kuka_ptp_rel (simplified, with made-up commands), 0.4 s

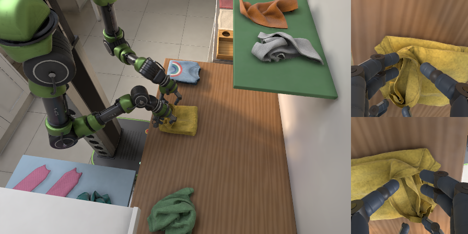R joints -32 -25 132 -24 -66 -138, 360 -88 863, 12 12 -98, -99 11 -11, 29, tips 0 -23 145, 12 22 146, -12 22 146. L joints -43 -18 127 -30 -73 -129, 368 24 864, 12 -12 -98, 99 11 11, 29, tips 0 24 145, 12 -23 146, -12 -22 146. Torso joints 626. Base. Camera 479 -593 1766, -7 51 -86, 99 14 0

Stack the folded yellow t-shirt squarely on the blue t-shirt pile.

R: PTP_REL {A1 3.28, A2 5.17, A3 -1.60, A4 5.02, A5 -6.79, A6 -5.07}
L: PTP_REL {A1 3.37, A2 4.24, A3 -1.43, A4 5.40, A5 -4.87, A6 -5.18}
L: GRIP(29.1)
